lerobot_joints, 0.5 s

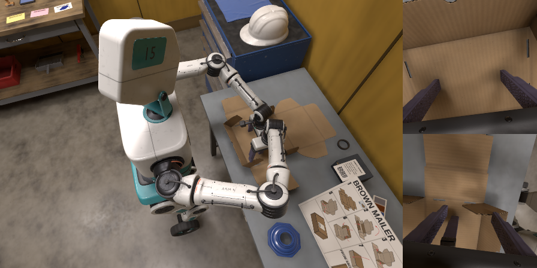R joints 101 31 -110 99 100 -76 -25, 451 -131 884, -3 0 -100, -100 1 3, 93. L joints 84 5 -104 72 88 -74 68, 487 -9 795, 1 0 -100, 0 100 0, 127. Torso joints 344. Base. Camera 107 -506 1928, 10 48 -87, 96 -29 -6
{"right_j1.pos": 101.4, "right_j2.pos": 31.5, "right_j3.pos": -109.8, "right_j4.pos": 99.1, "right_j5.pos": 99.6, "right_j6.pos": -75.7, "right_j7.pos": -25.0, "right_grip.pos": 73, "left_j1.pos": 84.1, "left_j2.pos": 5.4, "left_j3.pos": -103.8, "left_j4.pos": 72.3, "left_j5.pos": 88.2, "left_j6.pos": -74.3, "left_j7.pos": 67.8, "left_grip.pos": 99, "t1.pos": 344.3, "forward.pos": 0.0, "left.pos": 0.0, "turn_left.pos": 0.0}

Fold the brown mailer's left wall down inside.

{"right_j1.pos": 98.2, "right_j2.pos": 28.6, "right_j3.pos": -109.9, "right_j4.pos": 90.3, "right_j5.pos": 97.4, "right_j6.pos": -74.2, "right_j7.pos": -29.9, "right_grip.pos": 72, "left_j1.pos": 83.0, "left_j2.pos": 5.5, "left_j3.pos": -104.4, "left_j4.pos": 72.1, "left_j5.pos": 88.0, "left_j6.pos": -73.5, "left_j7.pos": 66.8, "left_grip.pos": 100, "t1.pos": 342.4, "forward.pos": -0.1, "left.pos": 0.1, "turn_left.pos": 0.0}
